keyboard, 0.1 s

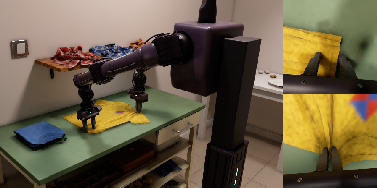R 11 698 1679, -1 100 0, -73 -1 68, 6. L -250 697 1395, 7 100 7, -68 10 -73, 40. Base. Camera 1492, 1 33 94, 100 -4 0

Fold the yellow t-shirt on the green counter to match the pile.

L> d1 w1 x4
